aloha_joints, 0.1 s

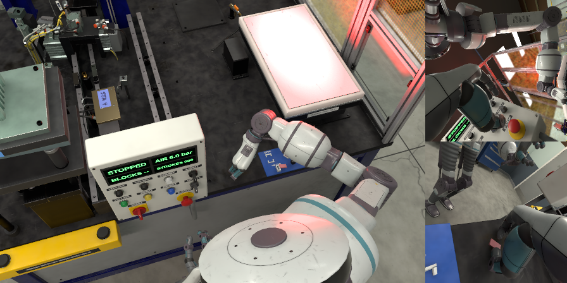R joints 12 52 -3 105 89 -83 -95, 493 -392 1, 23 5 -97, -24 97 -1, 12, tips 24 35 133, 26 81 134, 9 54 93. L joints -12 29 -27 128 -24 43 -7, 335 -37 181, 78 -60 14, 48 44 -76, 50, tips 21 -23 153, 30 -93 154, 6 -93 154. Torso joints 538. Base. Camera -23 203 1413, 41 -36 -84, -68 -74 -1
[-0.214, 0.500, -0.474, 2.229, -0.424, 0.742, -0.116, 0.42, 0.021, -0.023, 0.153, 0.030, -0.093, 0.154, 0.006, -0.093, 0.154, 0.205, 0.909, -0.051, 1.835, 1.556, -1.457, -1.666, 0.10, 0.024, 0.035, 0.133, 0.026, 0.081, 0.134, 0.009, 0.054, 0.093, 0.538, 0.000, 0.000, 0.000]

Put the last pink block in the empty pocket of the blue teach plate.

[-0.212, 0.500, -0.475, 2.230, -0.425, 0.740, -0.115, 0.42, 0.021, -0.022, 0.153, 0.030, -0.093, 0.155, 0.006, -0.093, 0.154, 0.205, 0.909, -0.052, 1.834, 1.553, -1.456, -1.669, 0.05, 0.024, 0.040, 0.133, 0.026, 0.077, 0.135, 0.009, 0.054, 0.093, 0.538, 0.000, 0.000, 0.000]
